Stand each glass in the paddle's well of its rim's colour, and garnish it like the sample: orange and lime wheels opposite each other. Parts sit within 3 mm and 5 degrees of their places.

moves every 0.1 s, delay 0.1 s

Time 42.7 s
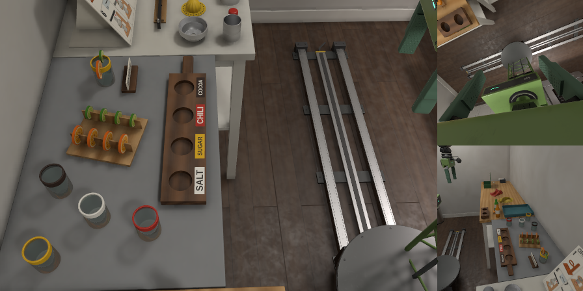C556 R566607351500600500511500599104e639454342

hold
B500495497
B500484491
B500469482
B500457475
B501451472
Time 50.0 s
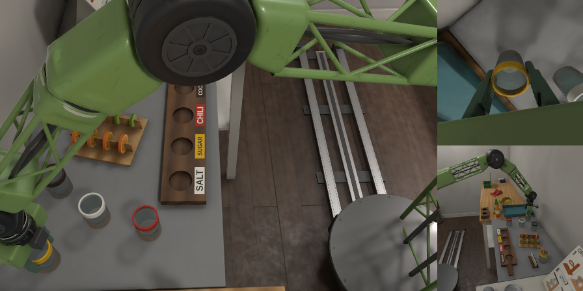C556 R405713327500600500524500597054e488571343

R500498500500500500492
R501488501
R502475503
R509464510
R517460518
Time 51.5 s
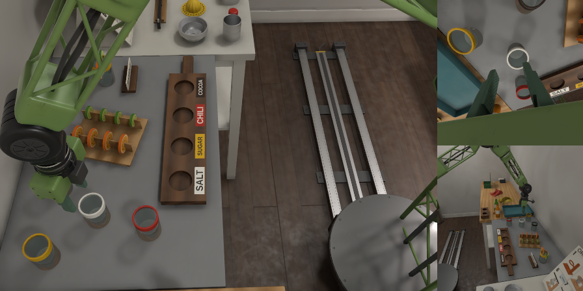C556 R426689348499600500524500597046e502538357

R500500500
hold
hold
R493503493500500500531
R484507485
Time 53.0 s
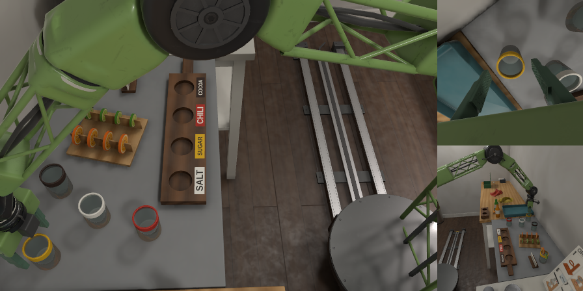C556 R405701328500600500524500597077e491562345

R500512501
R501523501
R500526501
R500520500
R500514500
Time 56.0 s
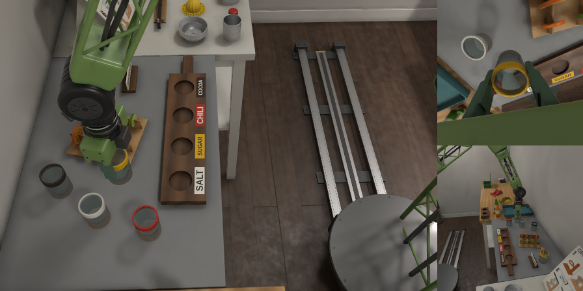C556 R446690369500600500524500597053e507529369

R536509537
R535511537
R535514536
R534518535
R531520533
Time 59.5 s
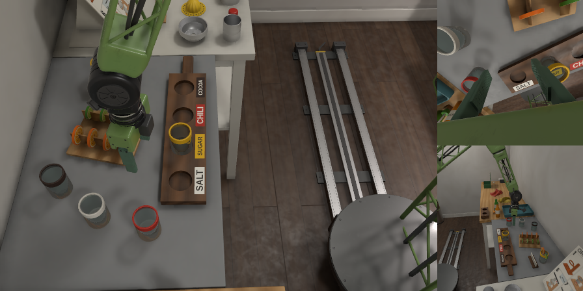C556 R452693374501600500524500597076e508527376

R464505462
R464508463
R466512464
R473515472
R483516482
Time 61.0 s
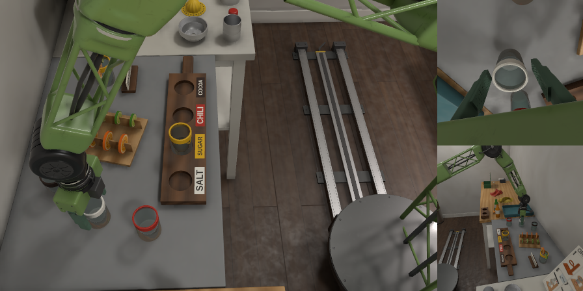C556 R429711351500600500524500597076e494552358

R500503501
hold
R500500500500500500470
hold
hold
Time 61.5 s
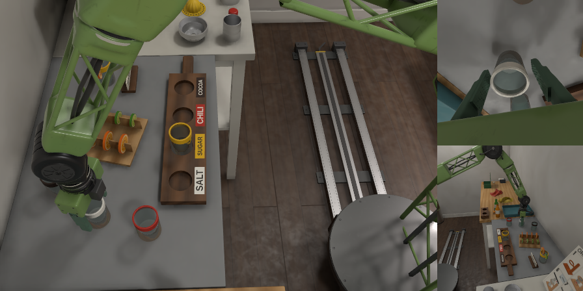C556 R429713351500600500524500597072e493554359

hold
hold
hold
R501498500500500500492
R503490501
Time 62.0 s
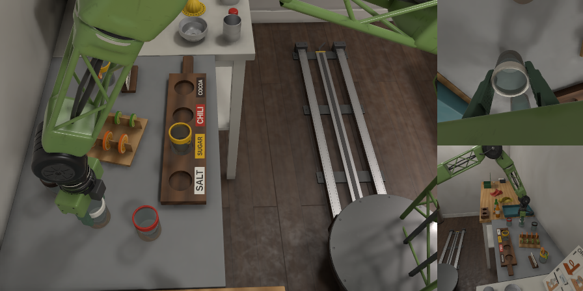C556 R429713351500600500524500597053e493553358

R507480504
R521477511
R536479518
R543484521
R546489522
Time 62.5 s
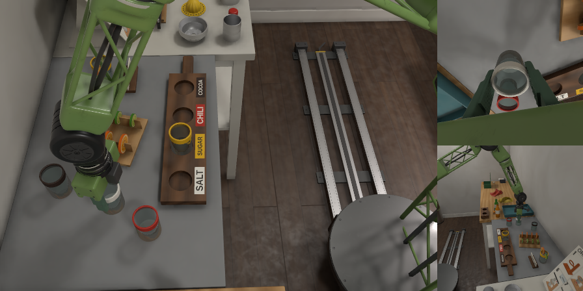C556 R441703357500600500524500597053e499542361

R547495523
R547497524
R547501523
R545505522
R535509517500500500500
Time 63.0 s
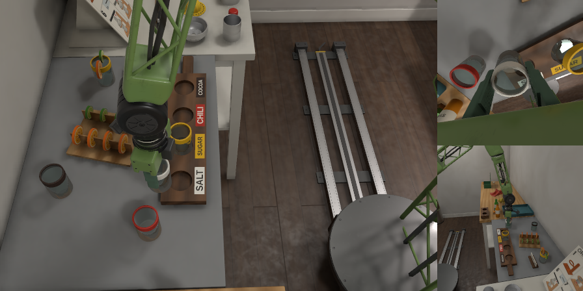C556 R467701369500600500524500597053e506530369

R523511511
R512509505
hold
hold
hold
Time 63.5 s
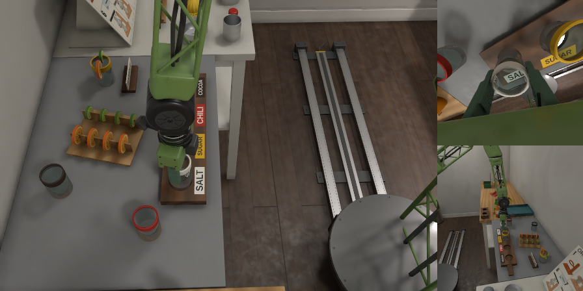C556 R476705373500600500524500597053e506530373

R499504500500500499500
R499509500
R498511500
R499510500
R500508500
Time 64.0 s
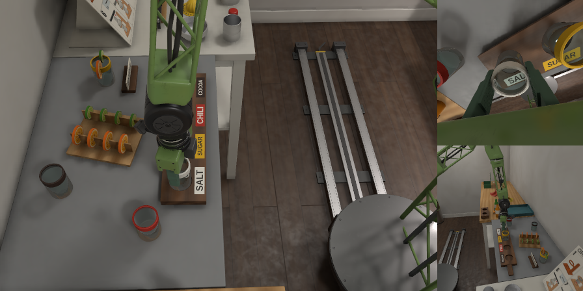C556 R476709373501600500524500597053e504533373

R500505500
hold
hold
R499501500500500500523
hold
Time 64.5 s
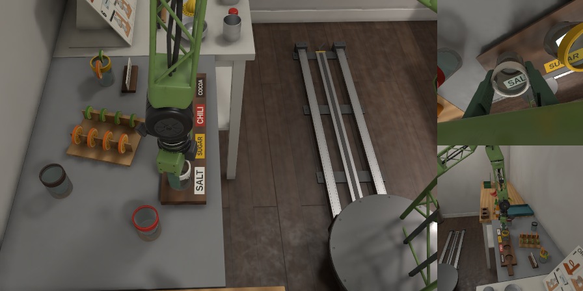C556 R476711373501600500524500597053e502535373

hold
hold
hold
hold
R500495500
R501485500
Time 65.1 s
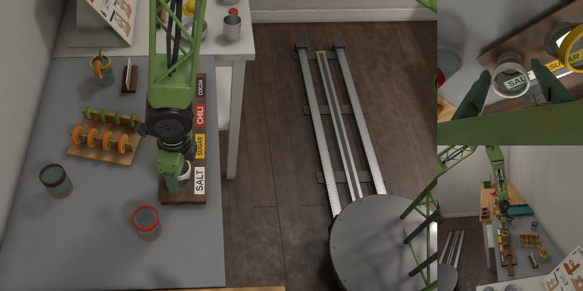C556 R476711373501600500524500597076e502535373

R500475499
R499469498
R494472489
R487479475
R481489464
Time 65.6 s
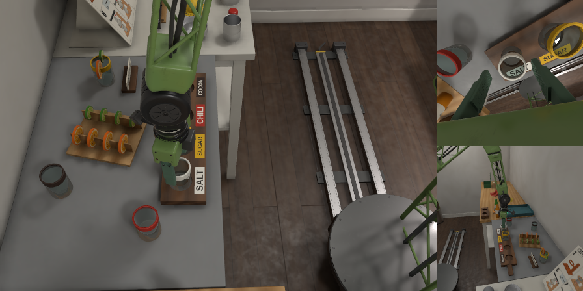C556 R475698371500600500524500597076e509525372

R480497460
R479502460
R478507460
R481511466
R488513476
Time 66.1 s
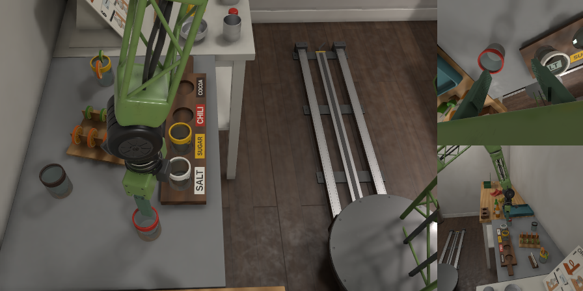C556 R463696350501600500524499597076e509528356

R494511488
R497505496
hold
R501500500
hold
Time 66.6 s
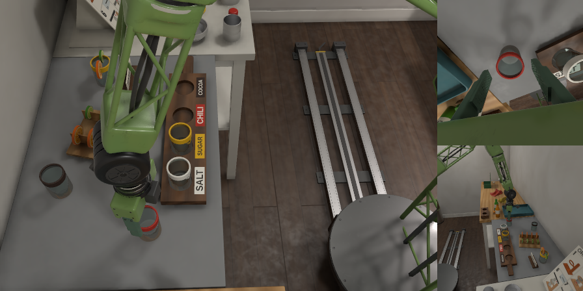C556 R459701343501600500524500597076e506532351

R500500500
R500502500
R500512500
R500522500500500501500
R500524501
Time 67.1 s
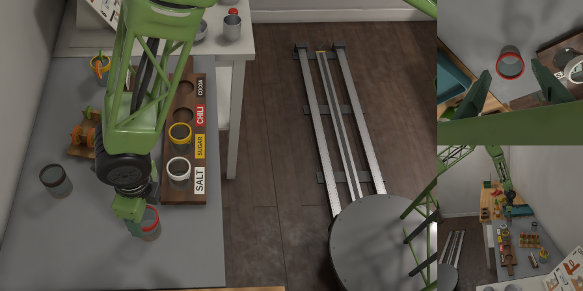C556 R459703343501600500524500597076e505534351

R500520500
R500514500
R500508500
R500503500
hold
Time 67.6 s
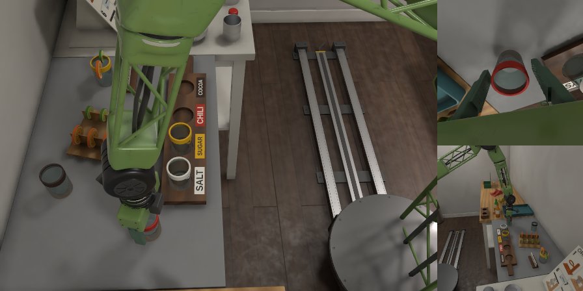C556 R459712343500600500524500597076e501541350

hold
R500500500500500500470
R500500500
hold
hold
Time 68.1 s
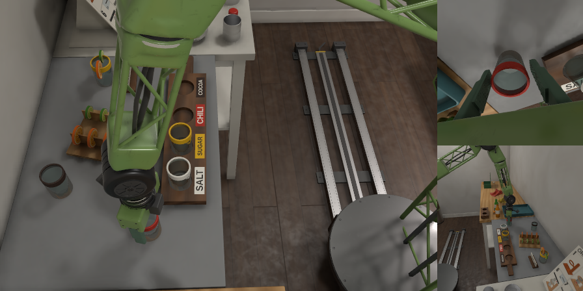C556 R459713343500600500524500597064e500542350

hold
hold
R500498501500500500492
R500487501
R501475503
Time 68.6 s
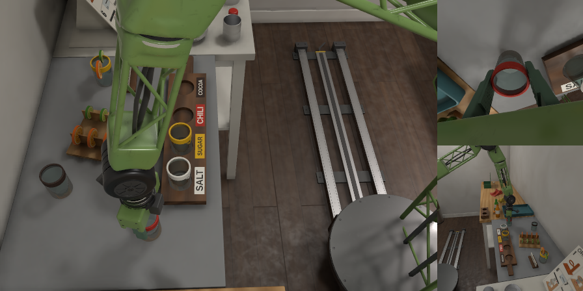C556 R459713343500600500524500597053e500542350

R503463512
R504458523
R506460533
R508467540
R509475546
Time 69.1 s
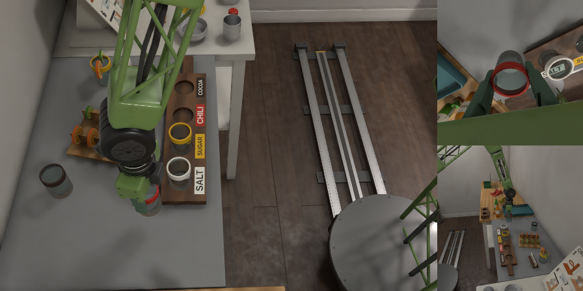C556 R461694353499600500524500597053e510526359

R509480549
R509485550
R510490551
R510494552
R510497552
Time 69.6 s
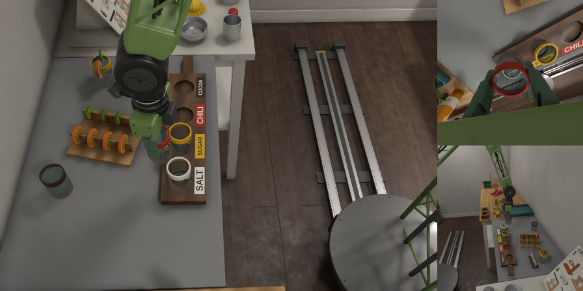C556 R467684379500600500524500597053e516516378

R509503552
R510508551
R510514550
R509520547
R507530541
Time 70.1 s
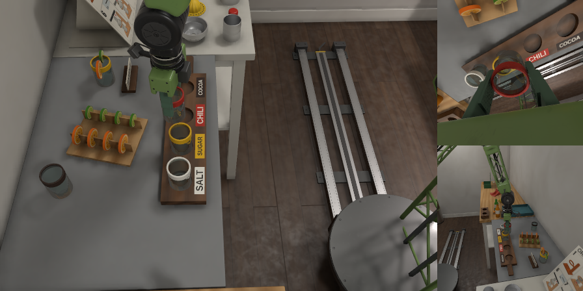C556 R473687408500600500524500597053e518517400

R506537532
R503535520
R501528509
R501515502
hold
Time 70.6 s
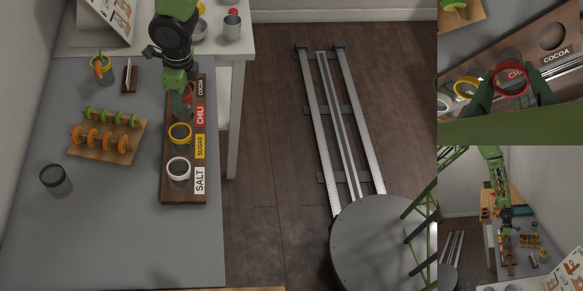C556 R476704423500600500524500597053e510530413

hold
hold
R499505500
R499509500
R499511500
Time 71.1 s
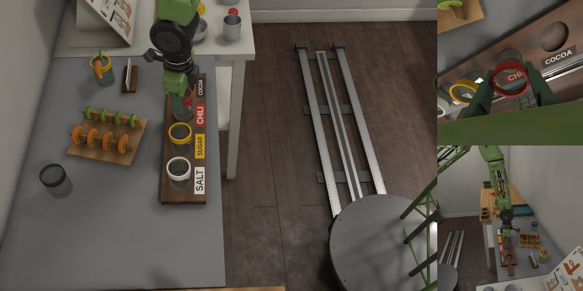C556 R477706423500600500524500597053e509532414

R500510500
R500507500
R500504500
R500502500
hold
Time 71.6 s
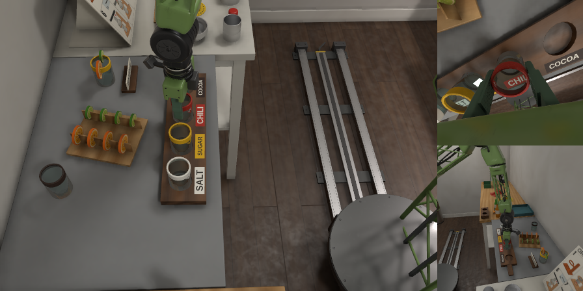C556 R476711423500600500524500597053e507536414

hold
R500500500500500500523
hold
hold
hold
hold
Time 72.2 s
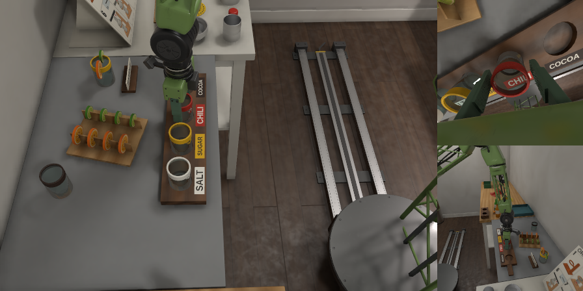C556 R476711423500600500524500597076e507536414

hold
R500494500
R500482500
R498472498
R494469495
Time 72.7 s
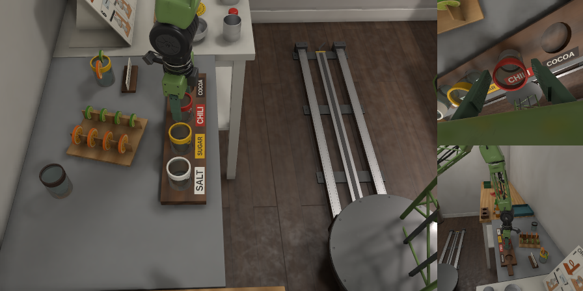C556 R476706423500600500524500597076e508533414

R484473488
R471480478
R461487470
R458492468
R458494468
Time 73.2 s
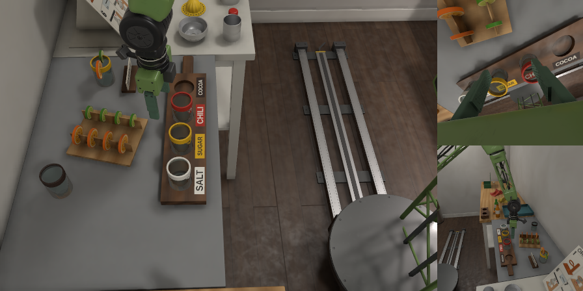C556 R462694412500600500524500597076e511526404

R458496468
R458499468
R458500468
R457500467
R458502467499500500500
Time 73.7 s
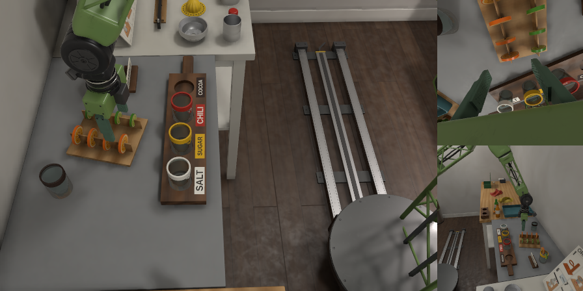C556 R438692395500600500524500597076e504533390

R458503468
R458505468
R458507468
R459510468
R465513473
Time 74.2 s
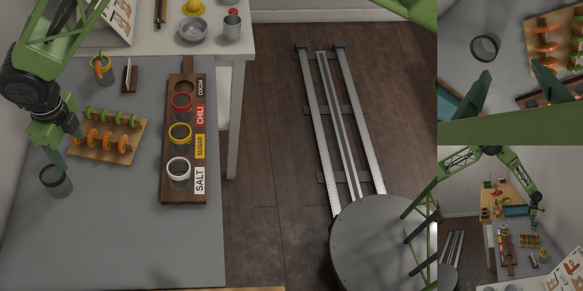C556 R414695378501600500524500597076e495547378

R475516481
R486514490
R495507497
hold
hold
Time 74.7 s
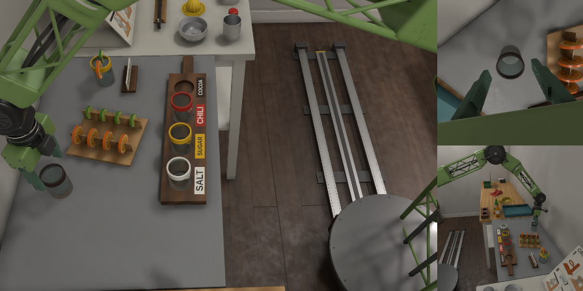C556 R404701371500600499524500597076e489560373

hold
R500512500
R500522500501500501500
R500526500
R501520500
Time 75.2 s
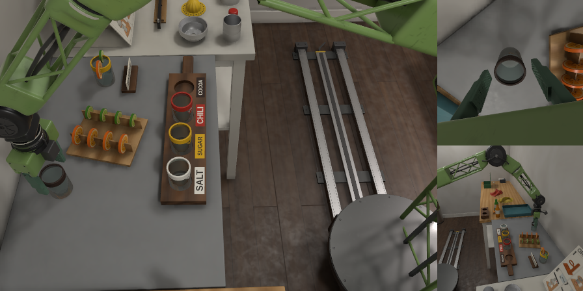C556 R404707371500600500524500597076e488563372

R500513500
R500509500
R500504500
hold
R500500500500500500470
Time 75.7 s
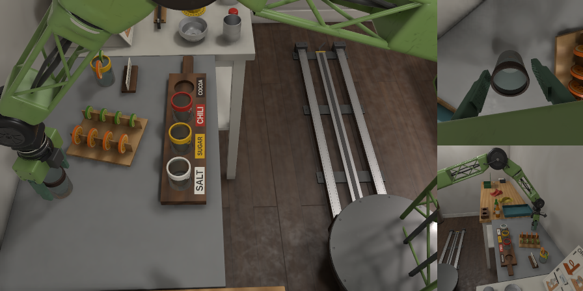C556 R404713371499600500524500597076e486568372

hold
hold
hold
hold
hold
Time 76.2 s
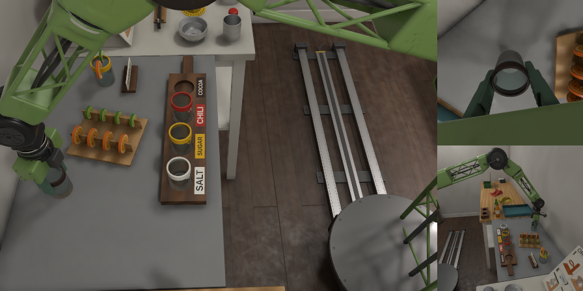C556 R404713371500600500524500597053e486568372

R500498500500500500492
R501487502500502500500
R504475505500503500500
R514467515500505500500
R523465526500507499500
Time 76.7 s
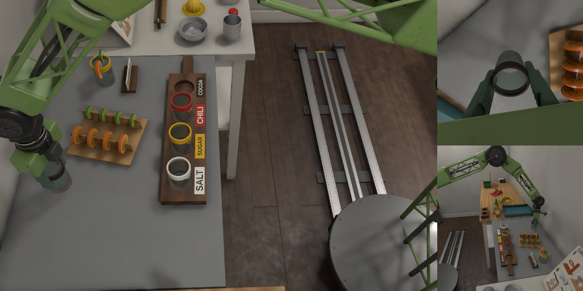C556 R406706372499600500527500596053e488563373

R530469534500508499500
R533476536500508500500
R534483538500508500500
R535486540500508499500
R535489541500508499500
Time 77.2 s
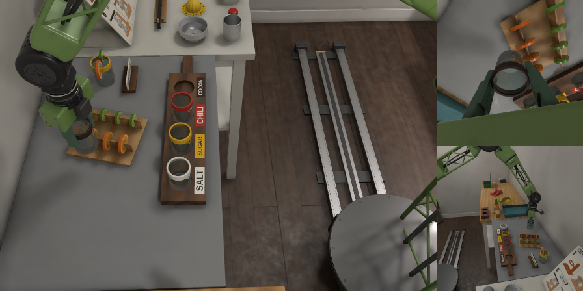C556 R424692391499600500542500591053e498542384

R536491541500508500500
R536493540500508500500
R536495541500508499500
R536498541500508499500
R536499541500508500500
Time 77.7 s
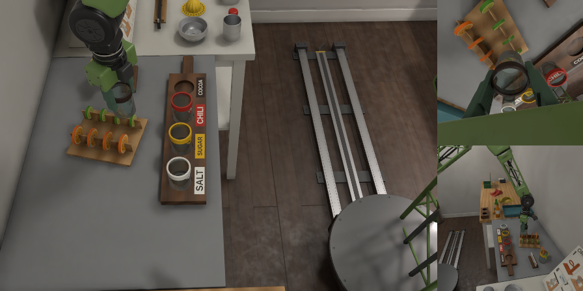C556 R444688413500600500555500583053e508530400

R536502541500508500500
R536505541500508499500
R535508540500508499500
R535512539501508500500
R533520537501508500500
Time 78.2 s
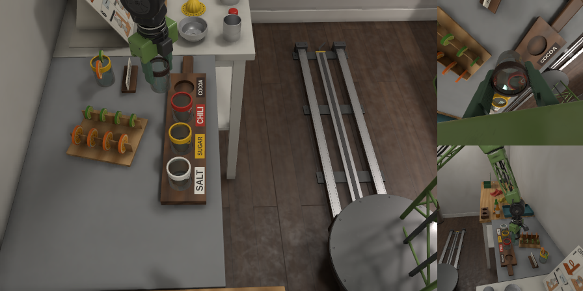C556 R465691435500600500568500574053e515525417

R529527533500508500500
R520529522500508500500
R510526511500508499500
R503515504
R501505501
